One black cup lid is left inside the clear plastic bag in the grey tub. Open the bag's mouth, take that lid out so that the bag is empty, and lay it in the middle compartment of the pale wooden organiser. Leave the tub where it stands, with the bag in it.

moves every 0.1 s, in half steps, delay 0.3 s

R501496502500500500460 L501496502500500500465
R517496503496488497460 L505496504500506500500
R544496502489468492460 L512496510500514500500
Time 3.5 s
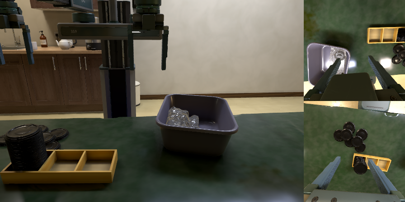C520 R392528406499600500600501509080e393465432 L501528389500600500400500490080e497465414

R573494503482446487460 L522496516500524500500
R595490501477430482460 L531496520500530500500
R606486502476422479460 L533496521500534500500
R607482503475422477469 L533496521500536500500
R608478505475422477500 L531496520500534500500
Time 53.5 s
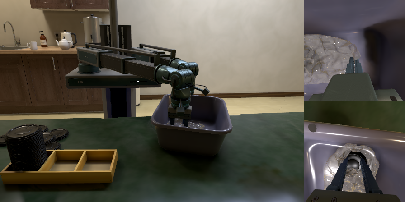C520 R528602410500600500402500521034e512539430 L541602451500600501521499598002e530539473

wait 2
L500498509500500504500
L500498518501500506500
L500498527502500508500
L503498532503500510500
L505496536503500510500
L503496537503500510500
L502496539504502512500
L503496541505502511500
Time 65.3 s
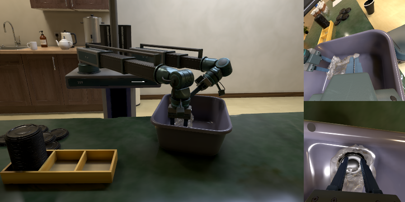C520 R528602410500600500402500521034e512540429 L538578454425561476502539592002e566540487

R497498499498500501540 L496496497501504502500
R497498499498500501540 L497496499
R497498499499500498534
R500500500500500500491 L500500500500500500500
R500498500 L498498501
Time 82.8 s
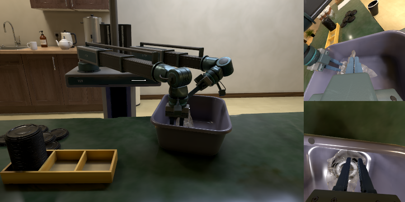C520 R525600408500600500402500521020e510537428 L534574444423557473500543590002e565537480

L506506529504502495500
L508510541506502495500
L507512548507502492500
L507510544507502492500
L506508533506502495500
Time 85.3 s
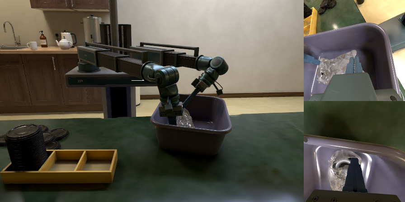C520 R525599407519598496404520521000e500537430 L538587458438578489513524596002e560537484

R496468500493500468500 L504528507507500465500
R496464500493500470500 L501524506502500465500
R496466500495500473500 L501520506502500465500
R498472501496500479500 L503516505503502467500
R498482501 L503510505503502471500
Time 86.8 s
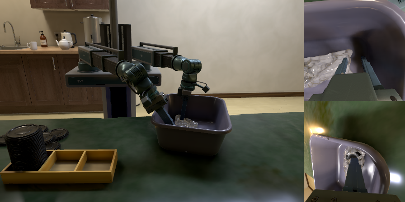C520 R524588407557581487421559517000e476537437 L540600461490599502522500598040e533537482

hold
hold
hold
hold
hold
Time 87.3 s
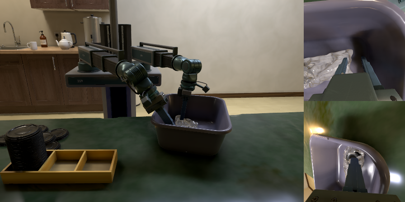C520 R524588407557581487421559517000e476537437 L540600461490599502522500598040e533537482

hold
hold
hold
hold
hold
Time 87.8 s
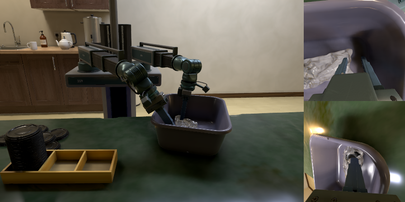C520 R524588407557581487421559517000e476537437 L540600461490599502522500598040e533537482

hold
hold
hold
hold
hold
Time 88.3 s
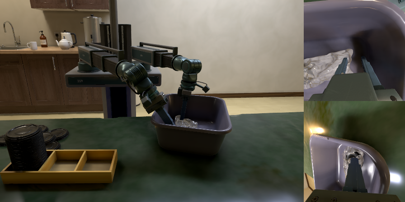C520 R524588407557581487421559517000e476537437 L540600461490599502522500598040e533537482

hold
hold
hold
hold
hold
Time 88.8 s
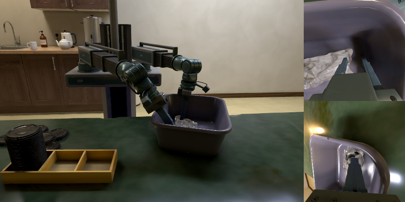C520 R524588407557581487421559517000e476537437 L540600461490599502522500598040e533537482

hold
hold
hold
hold
hold
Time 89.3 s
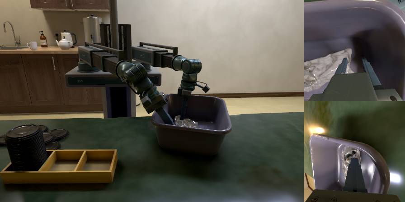C520 R524588407557581487421559517000e476537437 L540600461490599502522500598040e533537482

hold
hold
hold
hold
hold
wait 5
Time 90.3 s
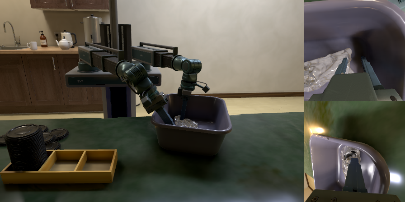C520 R524588407557581487421559517000e476537437 L540600461490599502522500598040e533537482

hold
hold
hold
hold
hold
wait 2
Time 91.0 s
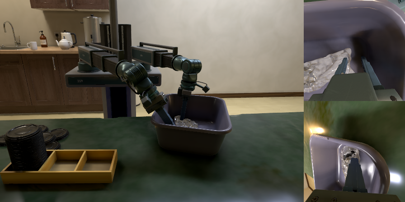C520 R524588407557581487421559517000e476537437 L540600461490599502522500598040e533537482

hold
hold
hold
hold
hold
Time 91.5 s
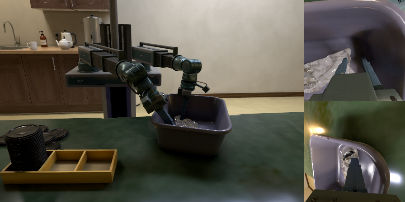C520 R524588407557581487421559517000e476537437 L540600461490599502522500598040e533537482

hold
hold
hold
hold
hold
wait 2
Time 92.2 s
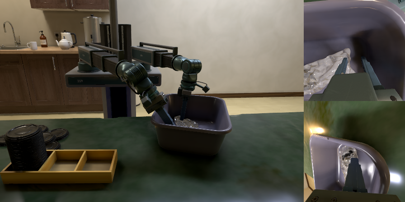C520 R524588407557581487421559517000e476537437 L540600461490599502522500598040e533537482

hold
hold
hold
hold
hold
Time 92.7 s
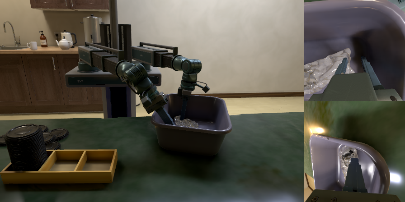C520 R524588407557581487421559517000e476537437 L540600461490599502522500598040e533537482

hold
hold
hold
hold
hold
R498488501e500492500 L499488503e500492500
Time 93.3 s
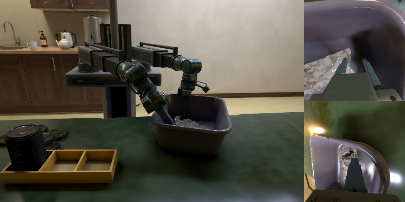C520 R524588407557581487421559517000e476537437 L540600461490599502522500598040e533537482

R498474501e500476500 L499474503e500476500
R499458503e500464500 L498458501e500464500
R499452503e500456500 L498452501e499456498
R498458501e500462500 L498458501e500462500
R498474501e500478500 L498474501e500478500
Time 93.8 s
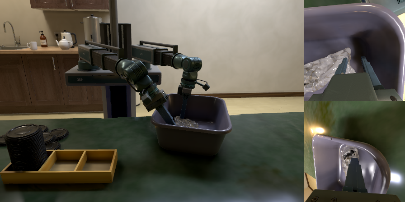C520 R524586406557581487421559517000e476535436 L540598461490599502522500598040e533535482

hold
hold
hold
hold
L499496485499492498505
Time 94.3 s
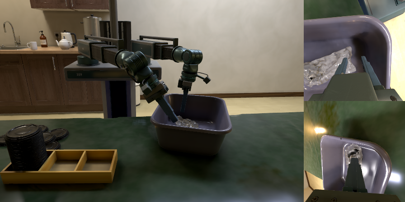C520 R524578406557581487421559517000e476527436 L540590461490599502522500598040e533527481

L500498464500482496500
L501498445500476496500
L500498435500472496500
L501498432500470496500
L501496432500470496500
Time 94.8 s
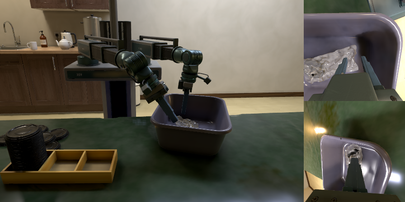C520 R524578406557581487421559517000e476527437 L540590455492600501513500599040e533527478

L500496430502470495500
L501496432501468493500
L501496432499468494500
L500496435500470496500
L500496444500476496500
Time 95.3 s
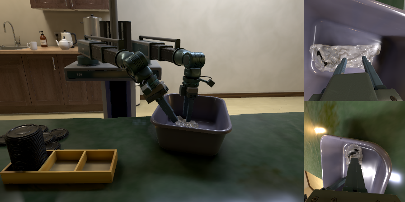C520 R524578407557581487421559517000e476527437 L541590436496600501484499599045e532527461

L500496457498482496500
L500496478499490498500
hold
hold
hold
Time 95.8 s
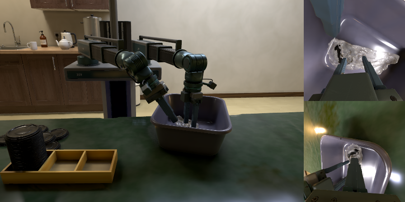C520 R524578406557581487421559517000e476527437 L542590421500600500462500592045e531527445

R488488504499500494500 L504496494499512498491
R475482508499500489500 L509496486498524496500
R465474511497500486500 L513496482496536497500
R462468513495502482500 L516496478496544497500
R458466515494502480500 L518496477495548496500
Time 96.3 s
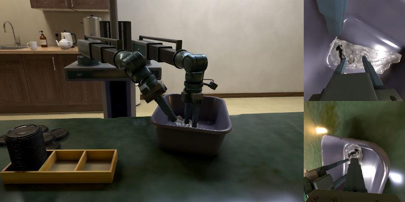C520 R523577407560579487423561517000e474527437 L542590419501600500467500595045e531527443

R458466515496500479500 L519496477497548495500
R457464513496500479500 L519496477497548495500
R459464512494500480500 L519496475495548496500
R459464512495500482500 L517496476495546496500
R459464512497500481500 L517496476495546496500
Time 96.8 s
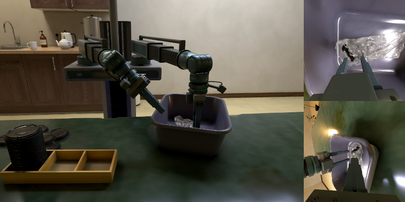C520 R512570410572567484434574515000e458527443 L547590413504600496509503600036e534527439

R460462514497500481500 L517496476495548496500
R460462514495500482500 L518494477495546496500
R468468512496498484500 L513494482497540495500
R475474508498500487500 L509496486498530496500
R485484506 L504496491499516498500
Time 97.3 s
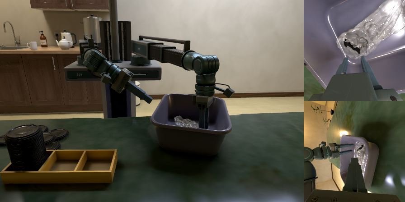C520 R501561413583553481448585512000e442527448 L552590406505599491552506585036e538527435

R495492503499500498500
hold
L499496503
hold
hold
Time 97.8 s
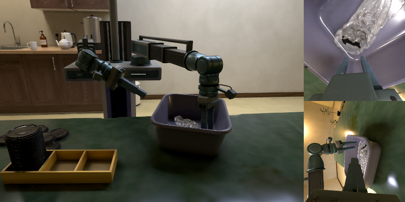C520 R496557415586547481454588511000e435527451 L554590403505599489567505574036e541527433

R499496503
L501496502
R499496503
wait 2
R499500503 L499500503
R499514503e499518498 L499512503e501518502
R498530501e501532497 L498530501e500532500
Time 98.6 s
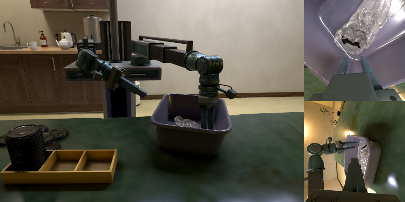C520 R497557415586547481454588511000e435527451 L555590403505599489567505574036e541527433

R498544501e501542497 L498544501e501542497
R498550501e504544498 L498550501e501544497
R499546503e502544499 L498548501e502544499
R499538503e499544498 L498542501e501544502
R499522503e497530499 L499526503e499530503
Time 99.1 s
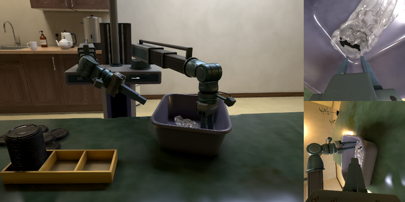C520 R496564415586547481454588511000e435534451 L555596403505599489567505574036e541534433

hold
hold
hold
hold
hold
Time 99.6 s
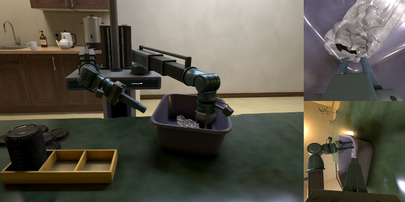C520 R496572415586547481454588511000e435543451 L554605403505599489567505574036e541543433

hold
hold
hold
L500496500498500501464
hold
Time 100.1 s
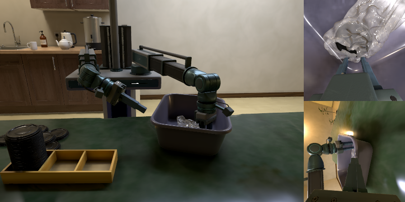C520 R497572415586547481454588511000e435542451 L554605403505599489567505574036e541542433

hold
hold
hold
L499496503
hold
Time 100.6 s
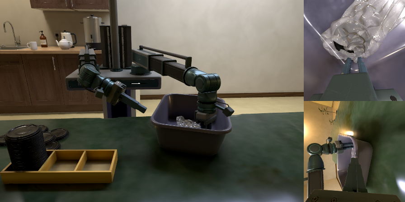C520 R497572415586547481454588511000e435542451 L555605403505599488567505574018e541542434

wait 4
R498494501
R498486501e499490498 L498486501e499490498
R498476501e501480497 L498476501e499480498
R499474503e501478497 L499474503e499478498
L499484503
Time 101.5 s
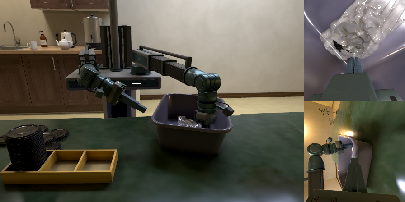C520 R497572415586547481454588511000e435542451 L555605403505599488567506574002e541542434

hold
hold
hold
hold
hold
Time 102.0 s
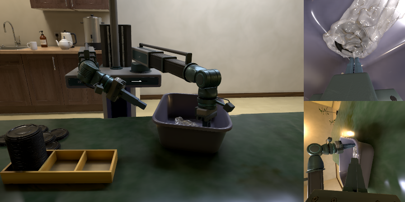C520 R497569415586547481454588511000e435539451 L554601403505599488567506574002e541539434

R524502494499500503500 L502494499494502505500
R552510487501500506500 L503492496485502510500
R576518481503500510500 L504488498479502515500
R587522480503498514500 L503482496476502519500
R589532481503498519500 L504478495474502520500
R579542484504500525500 L504472494472502521500
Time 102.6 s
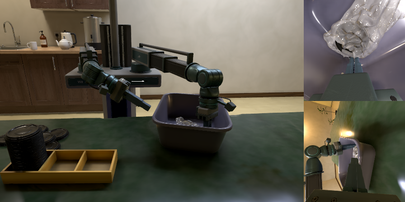C520 R502570413585549481452587511000e441539449 L555601403501599483567512573002e543539436

R558550490507500530500 L504468495472502521500
R537552497508500534500 L503464496472502521500
R522544500507500530500 L503466496477502516500
R515530499503500523500 L502470499481502512500
R506514499502500513500 L499480498
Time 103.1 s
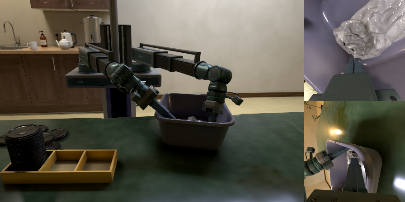C520 R524581408573566484435575514000e466539441 L556596401483590461564541565002e554539448

L498490501497500504500
R499498503
R499496503
L498494501
hold
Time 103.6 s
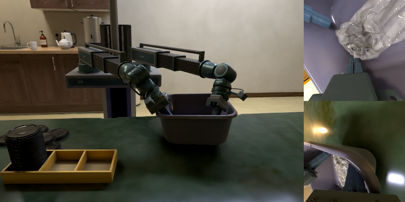C520 R528588408561579487423562517000e477539438 L557591400474582449560555558002e559539453

hold
hold
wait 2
L496500502503500496500
L496506502508500494500
L496512502512498492500
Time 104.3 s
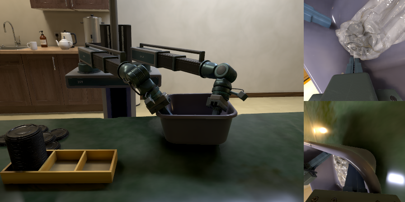C520 R528588408560579487423562517000e477539438 L557591400474582449560555558002e559539453

L496516502515498490500
L495516503516500487500
L495514503516500487500
L497512504516498487500
L496512502516498487500
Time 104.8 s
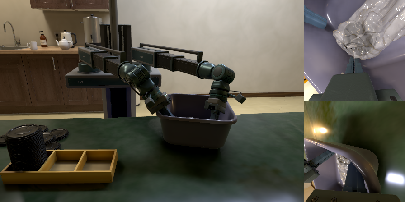C520 R528588408560579487423562517000e477539438 L556595400480588458563545564002e556539449

L496510502517500489500
L496508502517500489500
L496504502513498491500
L497502504510498493500
L497498504506500495500
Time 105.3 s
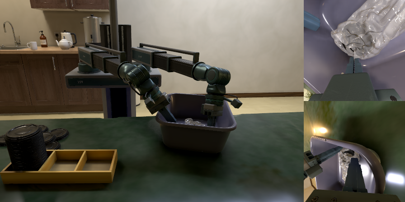C520 R528588408561579487423562517000e477539438 L556599400490595472566527570002e550539441

hold
hold
hold
R521504501496500506500 L498494501499500503500
R544510498493500513500 L498494501499498507500
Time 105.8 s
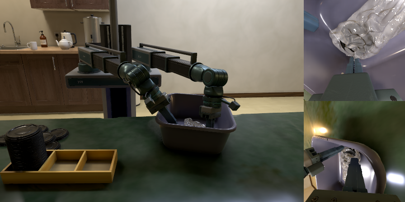C520 R528588408561579487423562516000e477539438 L556600401495597478567520572002e547539437

R555512497494500514500 L499494503498496510500
R546510497493500513500 L496492502498498510500
R527504500495500507500
L497494504
R498496501 L497494504500498500500
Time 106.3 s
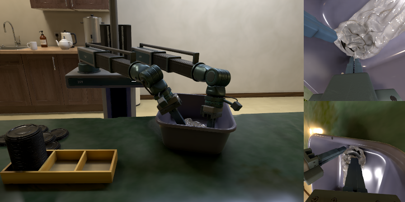C520 R537591407554583484418556514000e488539438 L555600401490597477564524573002e549539438

hold
R498496501500500500500
hold
hold
L498496501
R498506501e500510500 L498504501e501510497
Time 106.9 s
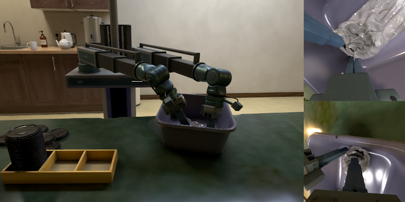C520 R540592407552584483417554513000e493539438 L555600401489597476564525573002e550539438

R498518501e500522500 L499516503e502522499
R498524501e500528500 L499524503e500528500
R499516503e500522500 L498518501e499522498
hold
R498496501
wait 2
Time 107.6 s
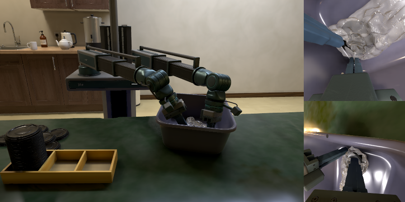C520 R540596407551584483417554513000e493544438 L555604401489597477564525573002e550544438

hold
hold
R509504500499502507500 L502490499490500503500
R519510497499502512500 L504484498481500503500
R523510497500502513500 L504480500478500505500
R521510498500502513500 L502478499479500504500
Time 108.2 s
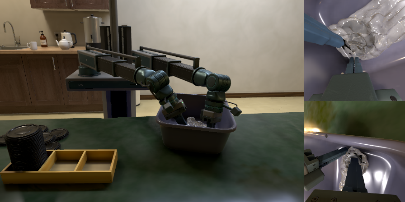C520 R540596407552584483417554513000e493544438 L555604401489597477564525573002e550544438

R513504498 L500484500486500503500
R503498501499500503500
hold
hold
hold
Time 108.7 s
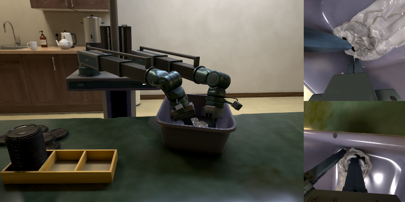C520 R545600405542589482412545515000e503544437 L556601400485591461563539567002e552544447

hold
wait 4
R497504504504500507500
R498510505505500513500
R499506503503500510500
R496500502502500504500
